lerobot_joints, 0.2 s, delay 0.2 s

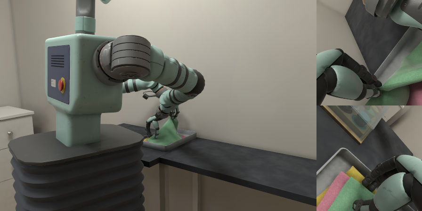R joints 80 6 -90 63 117 -45 -30, 398 181 39, 0 0 -100, -21 98 0, 25, tips 12 21 105, 18 58 106, 3 59 105. L joints 41 49 -33 96 93 -72 -19, 524 188 110, 20 5 -98, -32 95 -2, 0, tips 11 -34 105, 19 -40 105, 4 -42 105. Torso joints 284. Base. Camera -342 -931 429, 56 81 -18, 82 -57 -2
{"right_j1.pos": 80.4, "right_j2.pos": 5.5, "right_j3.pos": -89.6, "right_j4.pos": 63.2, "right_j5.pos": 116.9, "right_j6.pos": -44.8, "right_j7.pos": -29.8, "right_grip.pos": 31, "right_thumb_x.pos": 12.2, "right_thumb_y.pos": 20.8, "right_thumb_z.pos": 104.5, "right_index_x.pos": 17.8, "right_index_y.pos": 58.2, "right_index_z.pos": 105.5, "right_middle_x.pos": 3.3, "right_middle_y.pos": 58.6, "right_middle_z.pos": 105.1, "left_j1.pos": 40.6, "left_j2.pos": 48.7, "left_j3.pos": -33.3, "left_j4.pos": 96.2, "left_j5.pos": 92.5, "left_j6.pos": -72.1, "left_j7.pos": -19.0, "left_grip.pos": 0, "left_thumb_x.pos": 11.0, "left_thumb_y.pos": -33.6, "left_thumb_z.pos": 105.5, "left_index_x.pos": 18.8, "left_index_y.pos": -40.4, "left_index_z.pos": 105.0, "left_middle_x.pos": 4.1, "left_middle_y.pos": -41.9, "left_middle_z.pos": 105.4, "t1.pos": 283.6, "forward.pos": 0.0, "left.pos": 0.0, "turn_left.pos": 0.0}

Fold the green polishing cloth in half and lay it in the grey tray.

{"right_j1.pos": 79.9, "right_j2.pos": 4.6, "right_j3.pos": -89.4, "right_j4.pos": 61.8, "right_j5.pos": 116.9, "right_j6.pos": -44.9, "right_j7.pos": -30.5, "right_grip.pos": 11, "right_thumb_x.pos": 12.8, "right_thumb_y.pos": 28.5, "right_thumb_z.pos": 104.5, "right_index_x.pos": 17.8, "right_index_y.pos": 48.4, "right_index_z.pos": 105.5, "right_middle_x.pos": 3.3, "right_middle_y.pos": 49.9, "right_middle_z.pos": 105.2, "left_j1.pos": 40.6, "left_j2.pos": 48.7, "left_j3.pos": -33.3, "left_j4.pos": 96.2, "left_j5.pos": 92.5, "left_j6.pos": -72.1, "left_j7.pos": -19.0, "left_grip.pos": 0, "left_thumb_x.pos": 14.0, "left_thumb_y.pos": -55.2, "left_thumb_z.pos": 96.8, "left_index_x.pos": 16.0, "left_index_y.pos": -28.3, "left_index_z.pos": 99.4, "left_middle_x.pos": 3.8, "left_middle_y.pos": -36.0, "left_middle_z.pos": 102.1, "t1.pos": 283.6, "forward.pos": 0.0, "left.pos": 0.0, "turn_left.pos": 0.0}
